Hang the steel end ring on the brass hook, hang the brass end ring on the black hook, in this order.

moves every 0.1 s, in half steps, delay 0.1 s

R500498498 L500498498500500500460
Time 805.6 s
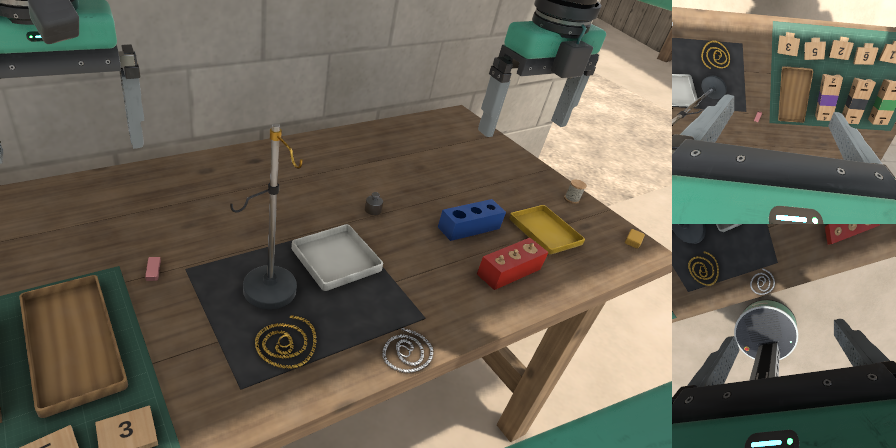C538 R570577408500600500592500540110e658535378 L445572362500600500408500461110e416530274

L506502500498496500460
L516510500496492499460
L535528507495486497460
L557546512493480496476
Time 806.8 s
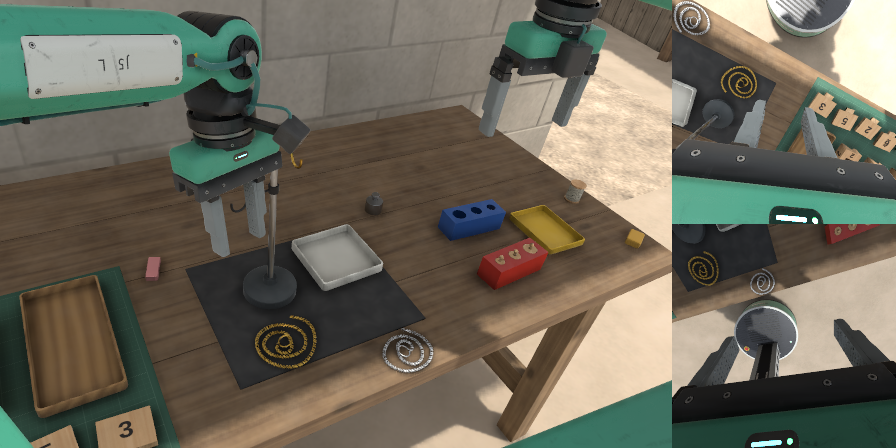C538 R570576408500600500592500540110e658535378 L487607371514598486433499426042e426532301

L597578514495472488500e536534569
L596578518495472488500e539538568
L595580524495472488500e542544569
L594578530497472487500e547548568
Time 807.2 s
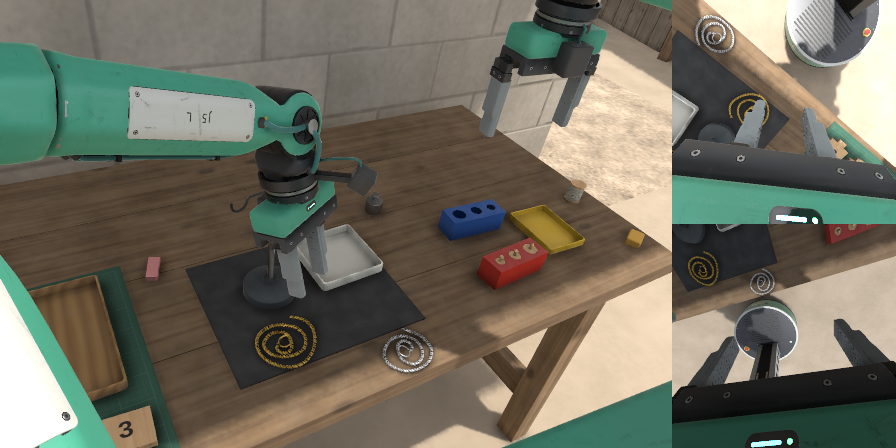C538 R570577408500600500592500540110e658535378 L508625375524596485450499413042e435538316

L590578535497472487500e549554566
L589578541497472487500e552560565
L585578546499472487500
L582580552499472487500
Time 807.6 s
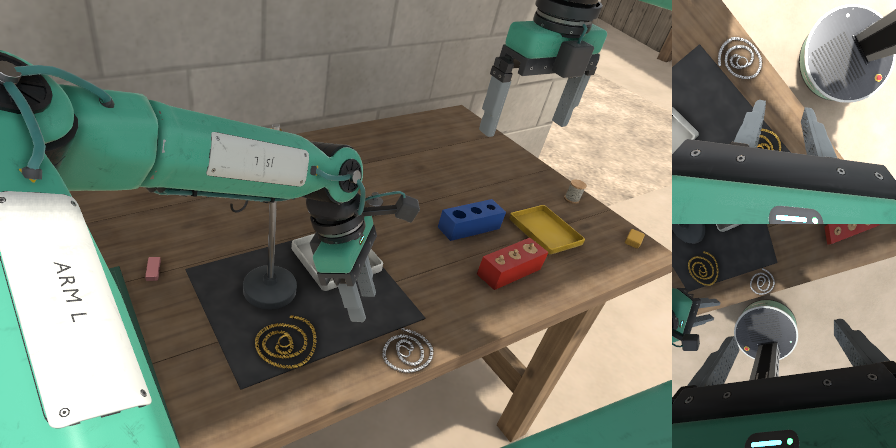C538 R570576408500600500592500540110e658535378 L528643383536593488470499405042e446549330

L575584552499472487500
L572588551501472488500
L559586544503474488500e547576533
L543582534502478490500e541570525
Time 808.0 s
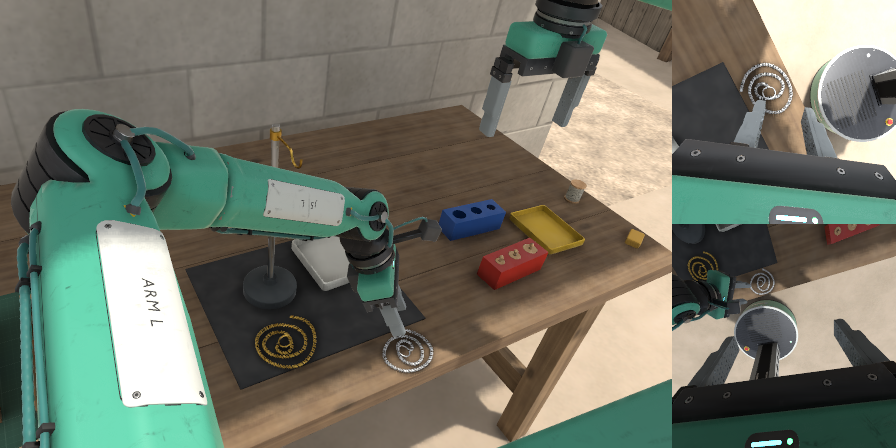C538 R570577408500600500592500540110e658535378 L545662395545589495490499400042e458566341

L523564522502484492500e525560515
L508544510501488494500
L500522502
L498506500
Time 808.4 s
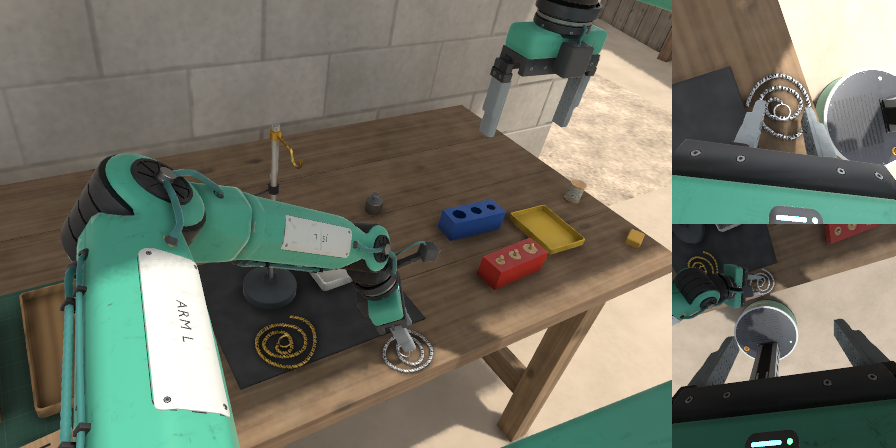C538 R570577408500600500592500540110e658535378 L550675399550587500501499400042e464578345

L500500498502500500500
hold
hold
hold
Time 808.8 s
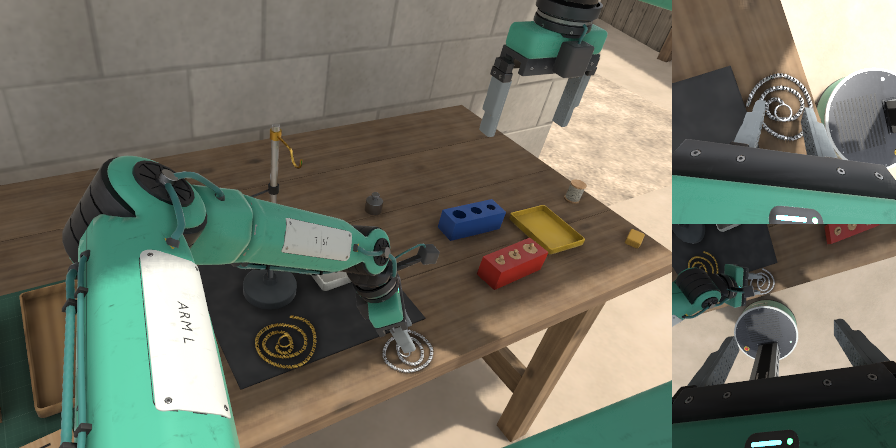C538 R570577408500600500592500540110e658535378 L550675399550587501502500400042e464578345

L497496497
hold
L497496497
hold
hold
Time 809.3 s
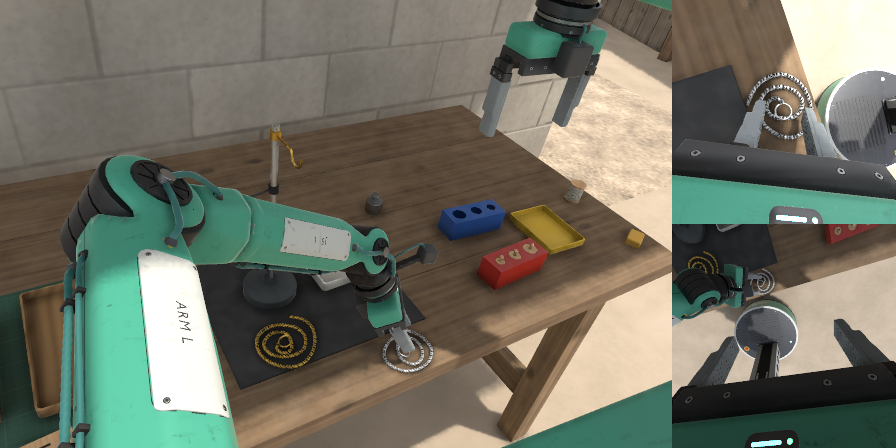C538 R570577408500600500592500540110e658535378 L550675399550587501502500400042e464578345

L501498496500500500478
L505504497500496500500
L511512497500492500500
L518522494500488500500
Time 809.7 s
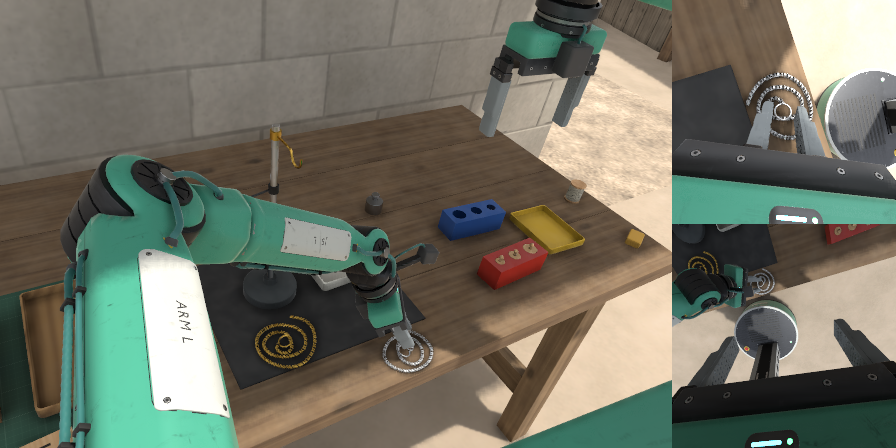C538 R570577408500600500592500540110e658535378 L550676399550587501503500400020e464578345

L520528495500486500500
L514524495502490500500
L505518497
L500510498500498500500
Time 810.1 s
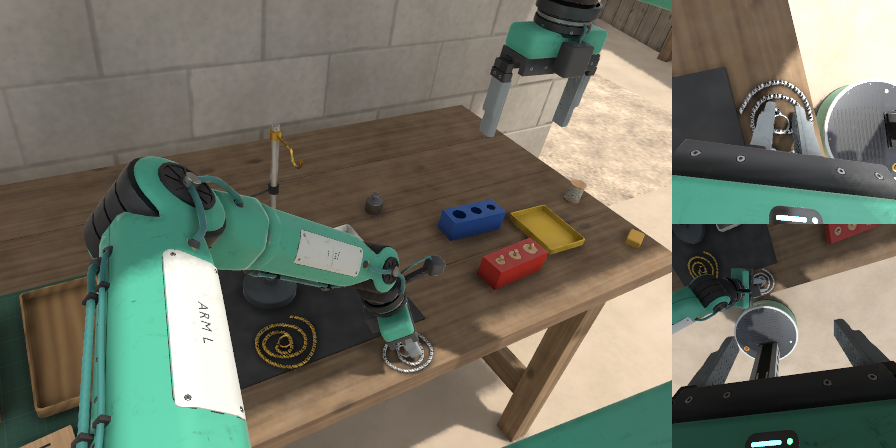C538 R570577408500600500592500540110e658535378 L554681398549587506511500401020e468579347

L499502498500500500509
hold
hold
hold
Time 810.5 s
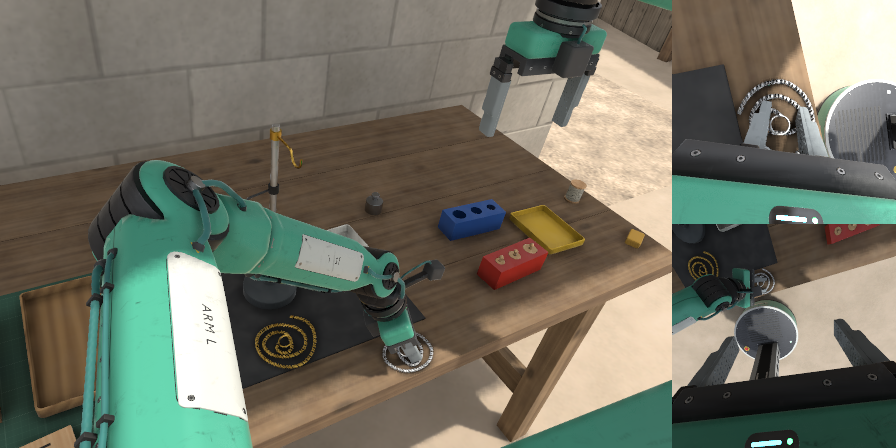C538 R570577408500600500592500540110e658535378 L554683398549587506512500401029e469580347

hold
L495500497
L488502497
L488502497
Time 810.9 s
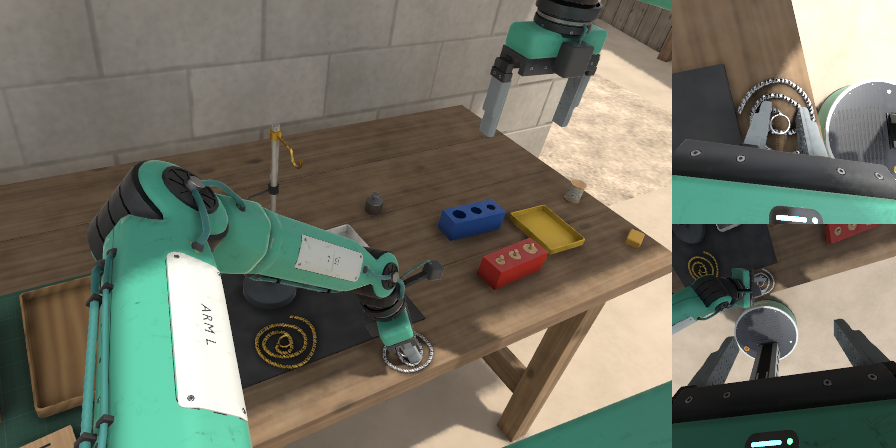C538 R570577408500600500592500540110e658535378 L554683398549587506512500401029e469580347

L492502498
L494502499
hold
hold
L497502497500500500490
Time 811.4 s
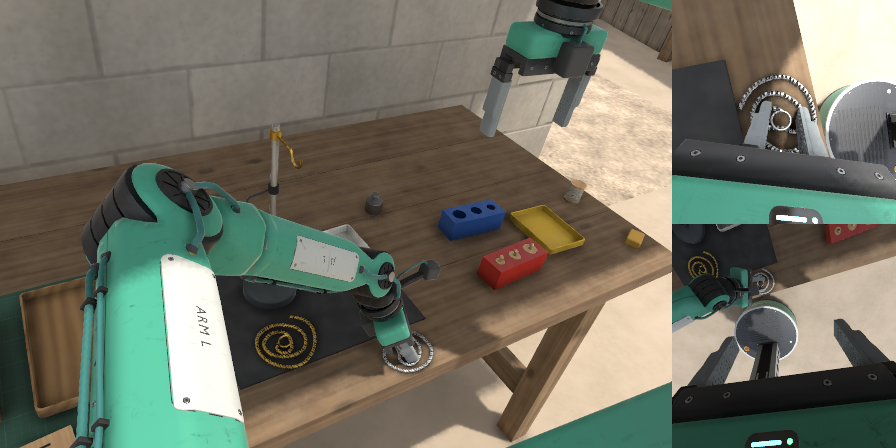C538 R570577408500600500592500540110e658535378 L553683398550587506512500401029e467581346

hold
hold
hold
L499496498
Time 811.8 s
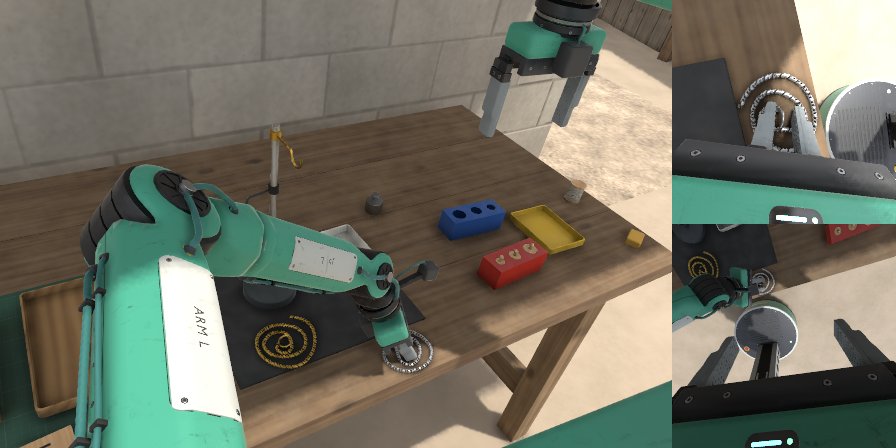C538 R570577408500600500592500540110e658535378 L552683398550587506512500401019e467581346

L499482498
L499464498
L499440498
L501424496e493446494
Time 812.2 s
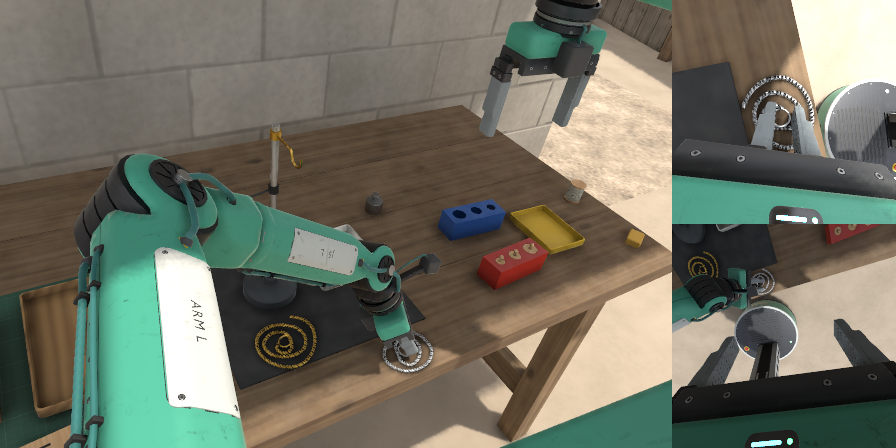C538 R570577408500600500592500540110e658535378 L552678398550587506512500401019e466578346

L500434498
L500458498
L499480498
L499492498
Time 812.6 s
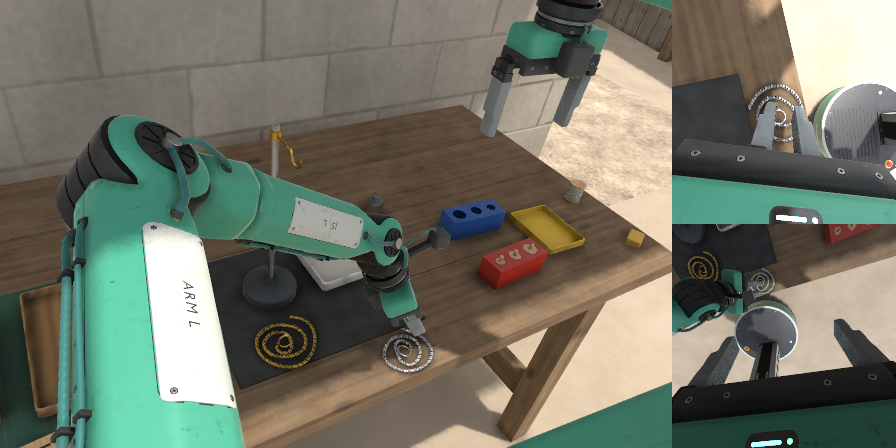C538 R570576408500600500592500540110e658535378 L552666398549587506512500401019e465568345

hold
hold
hold
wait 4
L499510496500500500515
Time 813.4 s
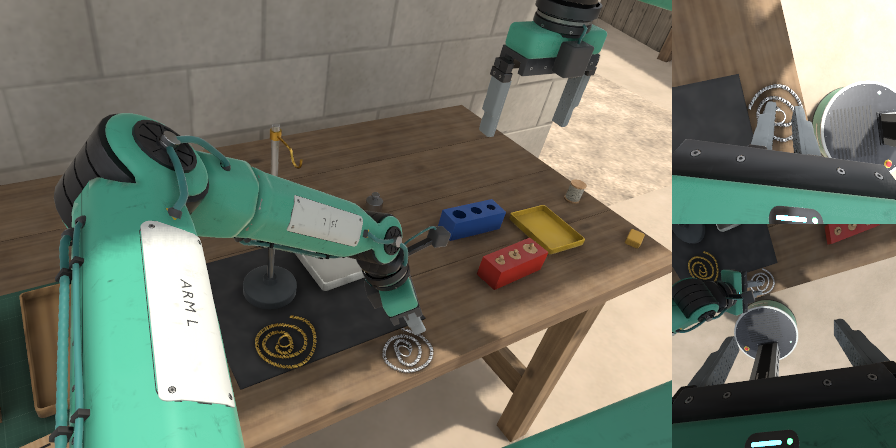C538 R570577408500600500592500540110e658535378 L552666398550587506512500401019e465567344

L495524497
L490540498
L488550499
L490544498
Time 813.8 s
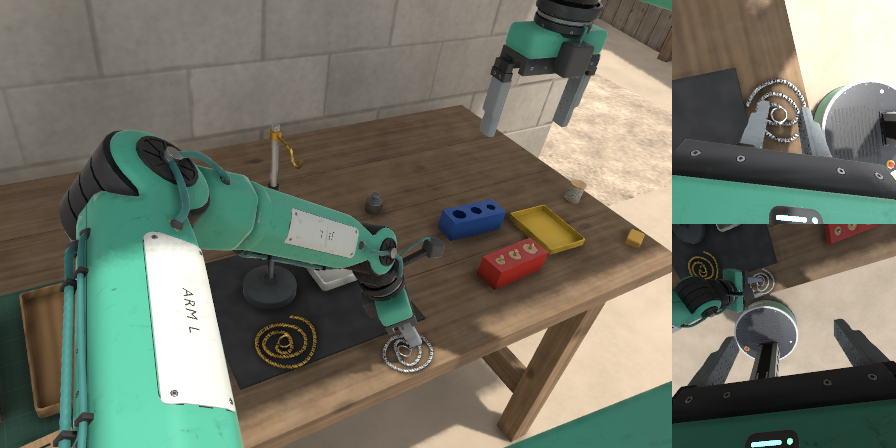C538 R570577408500600500592500540110e658535378 L551673398550587505512499401034e465572345

L495530497
hold
L499500498
L499498498
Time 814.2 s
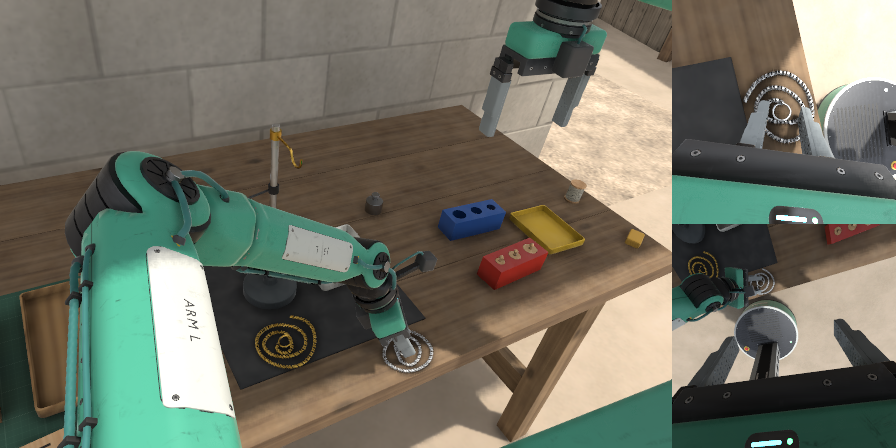C538 R570577408500600500592500540110e658535378 L550678398550587505512500401034e465577345

hold
L499498498502500500495
L502502499
L509506498
L511514499
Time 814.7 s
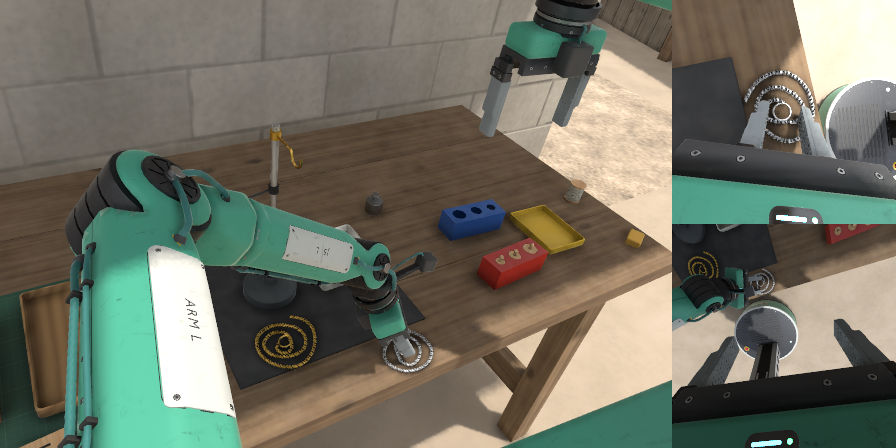C538 R570577408500600500592500540110e658535378 L551679398549587506512500401034e465577345

L510520501
L507518498
L503510497
L499506498
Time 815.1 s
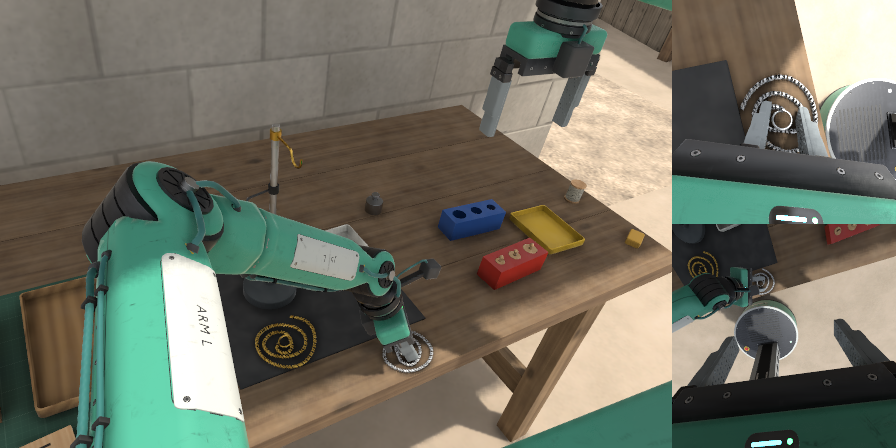C538 R570577408500600500592500540110e658535378 L553683399549587506512500401029e468580346

hold
L499506498498498500500
hold
hold
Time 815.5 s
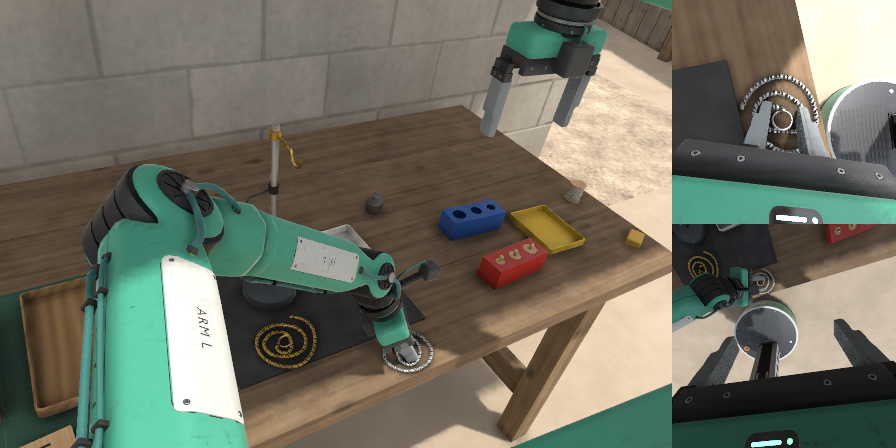C538 R570576408500600500592500540110e658535378 L553683399550587507512501401029e468581346

L499504498
L499502498498500500508
hold
hold
hold
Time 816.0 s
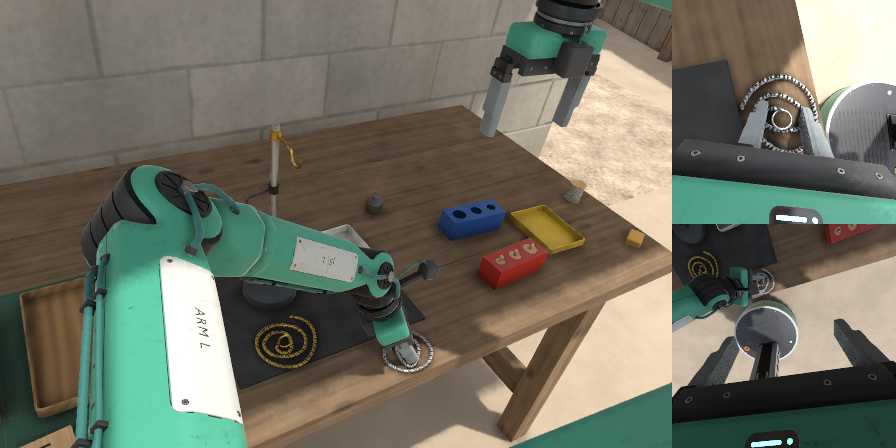C538 R570577408500600500592500540110e658535378 L553683399550586506512500401037e467581346

L499504498500500502490
L499504498500500502490
L499506496
hold
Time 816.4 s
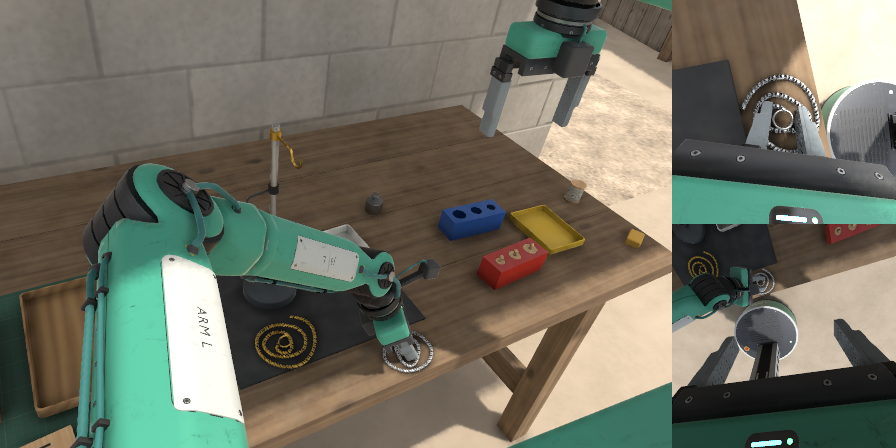C538 R570577408500600500592500540110e658535378 L553683399549587507512501401027e468581346

hold
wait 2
L499498498500500500500
hold
hold
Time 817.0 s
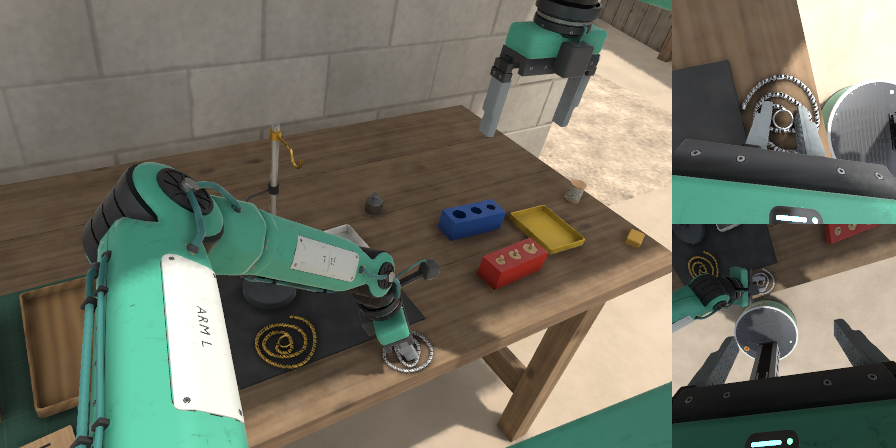C538 R570577408500600500592500540110e658535378 L553683399549587507512501401027e468580346

hold
L499498498500500500500
hold
hold
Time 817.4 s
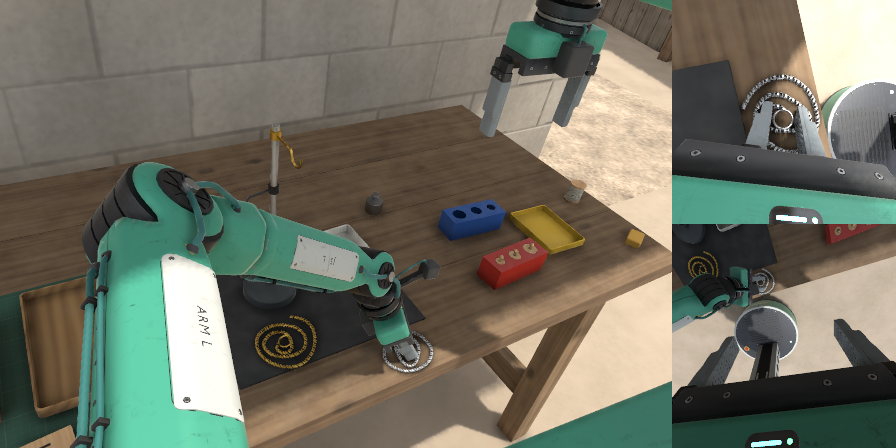C538 R570577408500600500592500540110e658535378 L553683399549587507512501401027e468580346

hold
hold
L499498498500500500513
hold
hold
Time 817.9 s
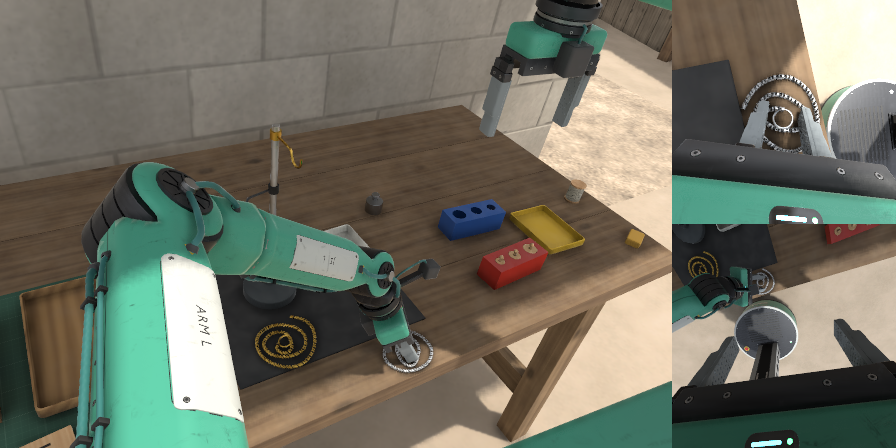C538 R570577408500600500592500540110e658535378 L553683399549587507512501401040e468580346

hold
hold
hold
hold
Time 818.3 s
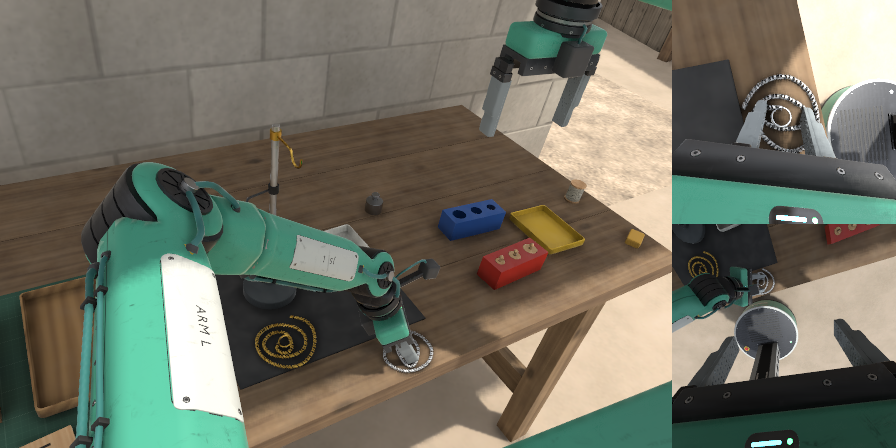C538 R570577408500600500592500540110e658535378 L553683399549587507512501401040e468580346

hold
hold
hold
hold
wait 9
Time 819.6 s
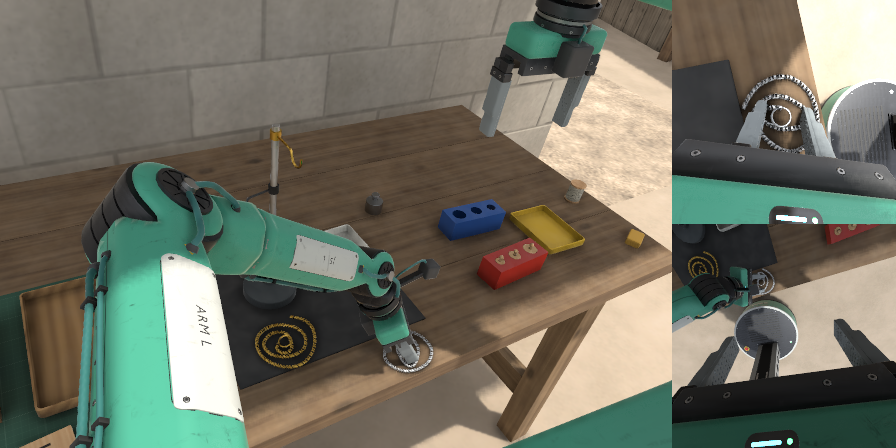C538 R570577408500600500592500540110e658535378 L553683399549587507512501401040e468580346

hold
hold
hold
hold
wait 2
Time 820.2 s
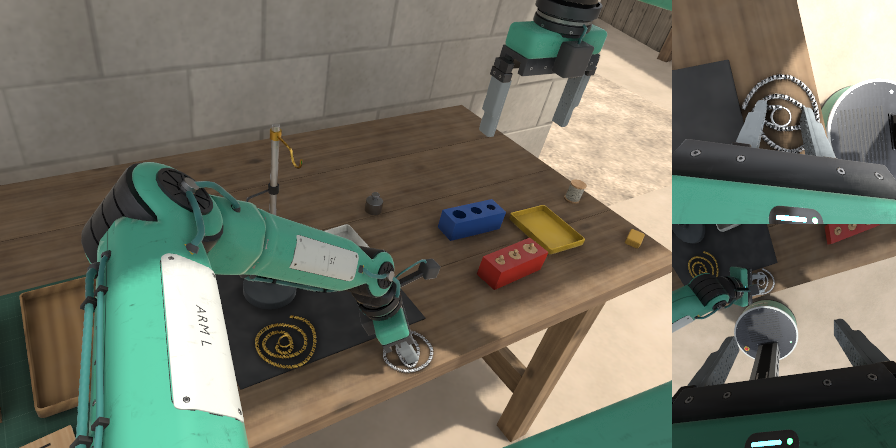C538 R570577408500600500592500540110e658535378 L553683399549587507512501401040e468580346

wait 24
L501498496
L500496494
L500494494498500500500
hold
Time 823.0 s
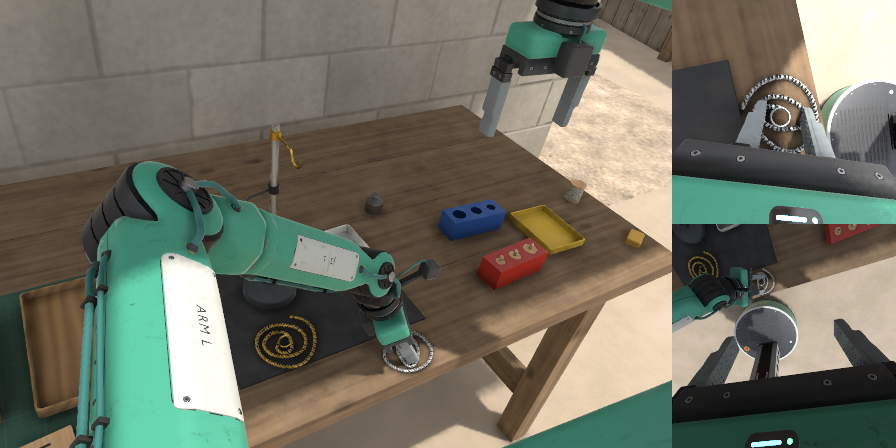C538 R570577408500600500592500540110e658535378 L553683399549587507512501401040e468580346

hold
hold
L500496500500490500490
L501494502500480500500
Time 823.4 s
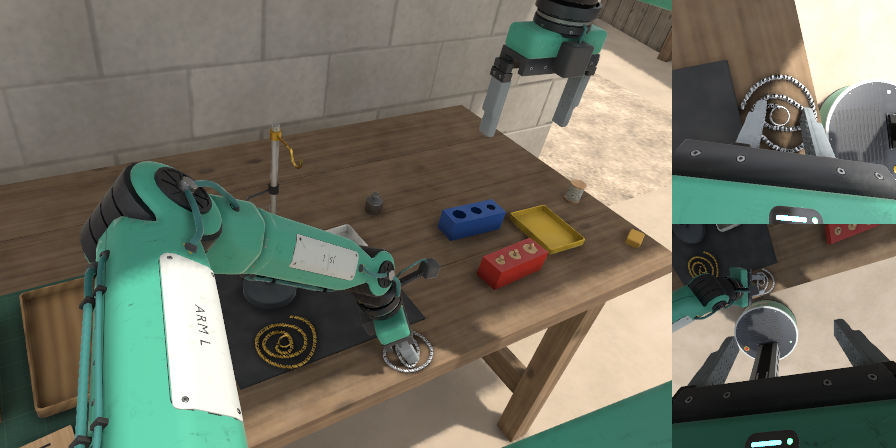C538 R570577408500600500592500540110e658535378 L553682399550587506513500401040e467580346

L501496504502476500500
L501498502502476500500
L500504500500486500500
L499508498
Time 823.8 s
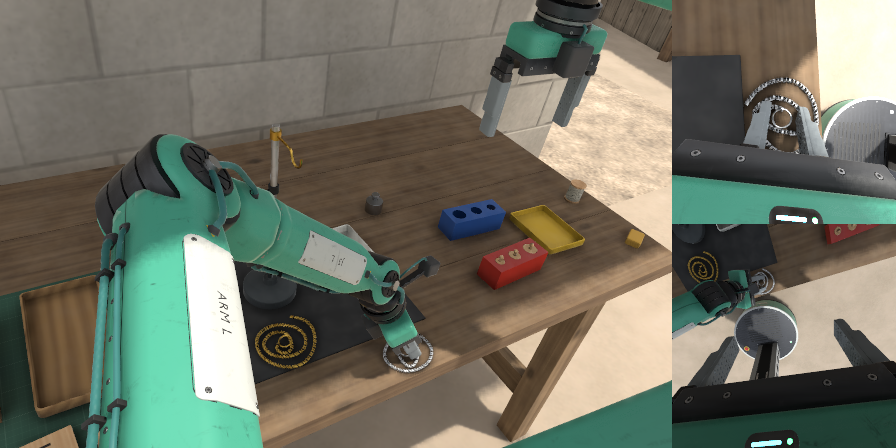C538 R570577408500600500592500540110e658535378 L553682400547587515530500405030e472573347

L499508496
L499506496
hold
hold
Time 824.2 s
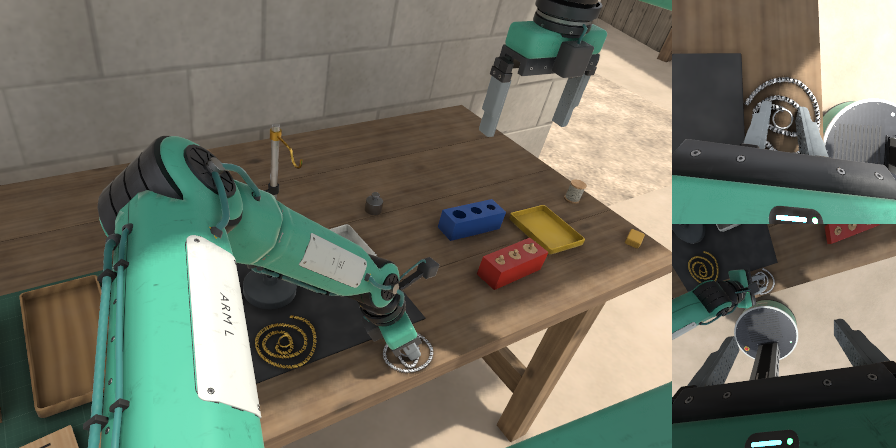C538 R570576408500600500592500540110e658535378 L553683400548587516530501405030e472574347

hold
hold
L499498496
L499492496
L502490492
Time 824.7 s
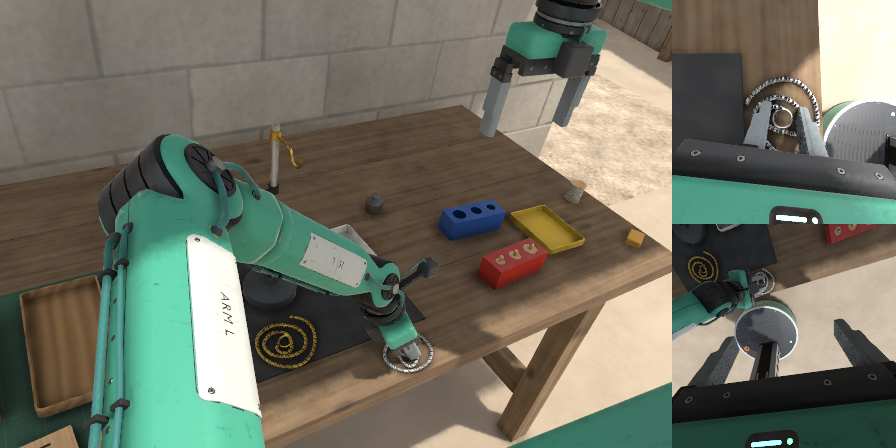C538 R570577408500600500592500540110e658535378 L553683400547587515530500405030e472573347

L503492486500498500480
L504496484
L502498486
L500500492
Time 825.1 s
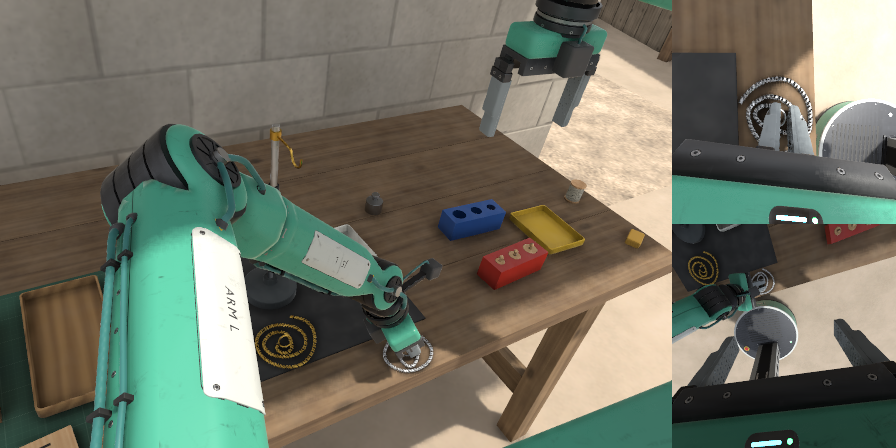C538 R570576408500600500592500540110e658535378 L554682398547587516531500405009e473571347

L499504496
L499508498
L499508498
L499506496
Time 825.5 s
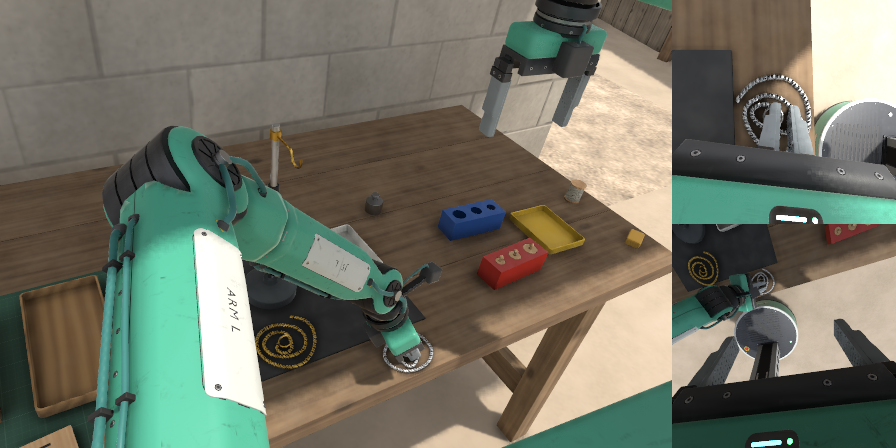C538 R570577408500600500592500540110e658535378 L554683397547587516531500405009e473571348

L500502494
L500500492
L501500488
L502500486
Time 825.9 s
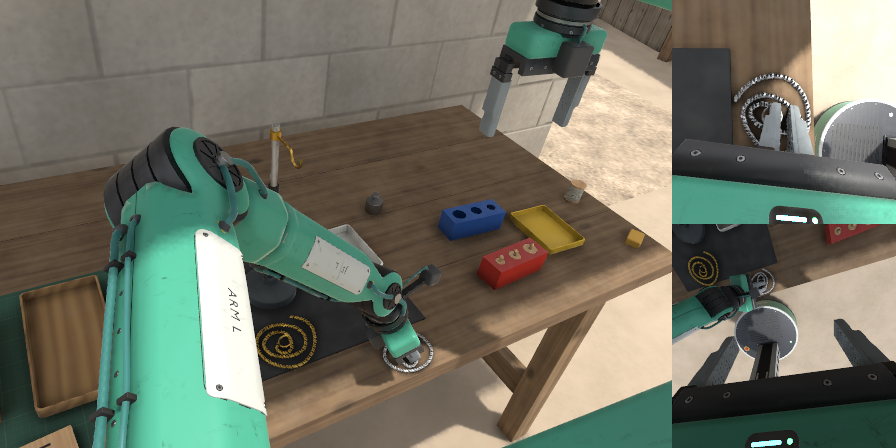C538 R570577408500600500592500540110e658535378 L554684397547587516531500405009e473572348

L501500488
hold
L501496494
L500490498
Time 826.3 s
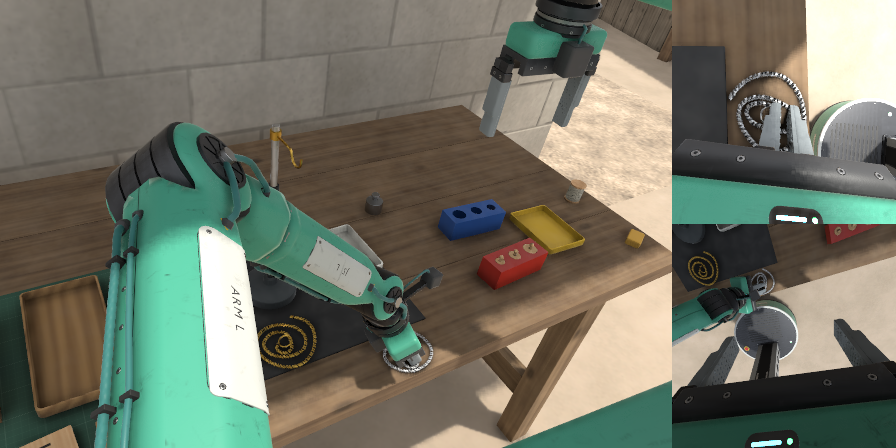C538 R570577408500600500592500540110e658535378 L554684395547587516531500405009e474570348

L500484502
L498486508
L497492512500500500521
L497496512
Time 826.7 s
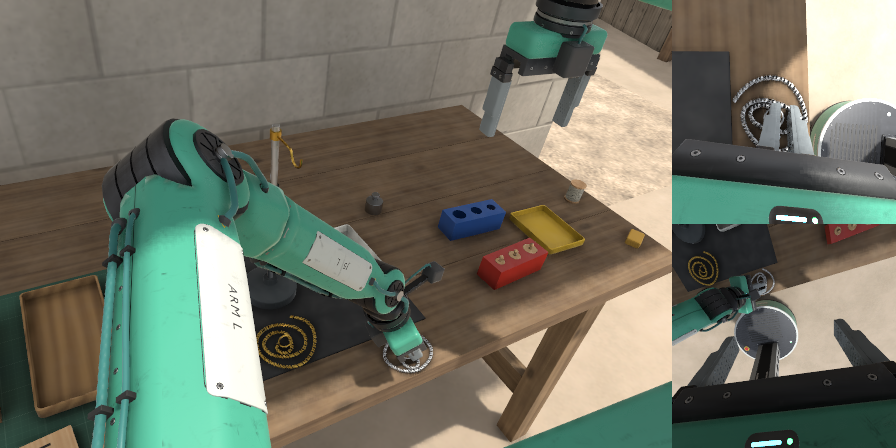C538 R570577408500600500592500540110e658535378 L554682397547587516531500405013e474569347

L498498510
hold
hold
hold
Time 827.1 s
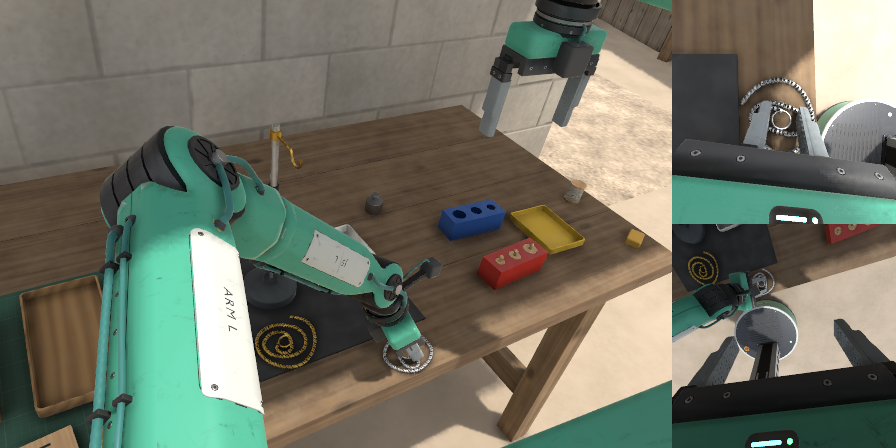C538 R570577408500600500592500540110e658535378 L554682398547587515531500405030e473571347

L497500497
L495502497
L494508499
L499510498
L499508498
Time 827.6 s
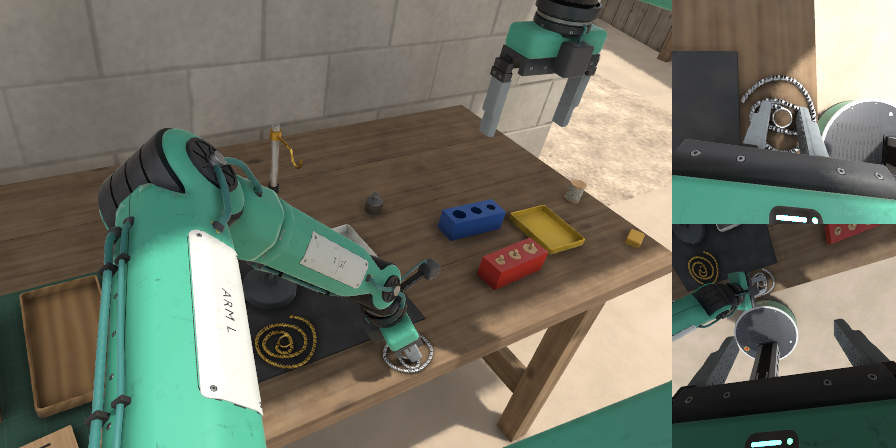C538 R570577408500600500592500540110e658535378 L553683398547587515531500405030e472572347

L499506498
hold
hold
hold
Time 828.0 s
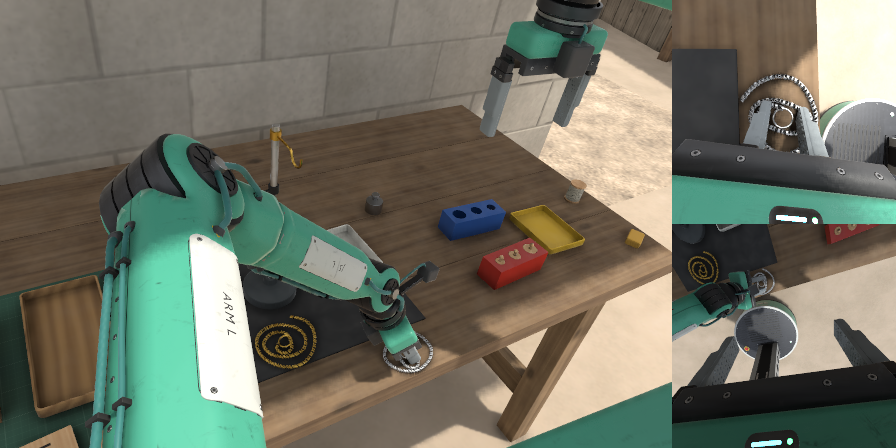C538 R570577408500600500592500540110e658535378 L553684399547587516531500405030e472573347

L500502498
L500502498500500500490
hold
hold
hold
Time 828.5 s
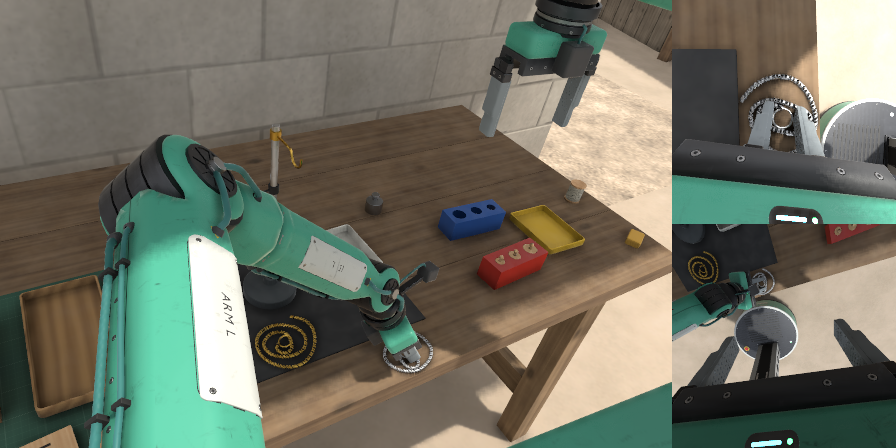C538 R570577408500600500592500540110e658535378 L553684399547587516531500405024e472573347

hold
L500502498500500500495
hold
hold
L501492496
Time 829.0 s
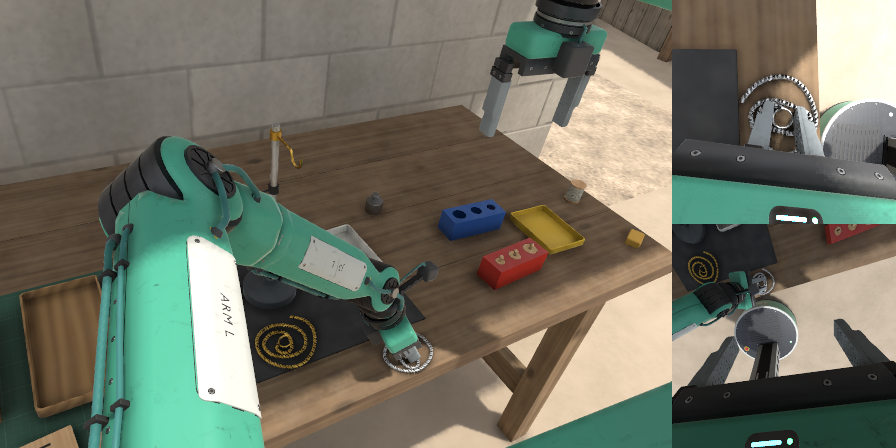C538 R570577408500600500592500540110e658535378 L553684399548587515531500405024e472574347

L500480498
L498458500
L498442500
L498438501
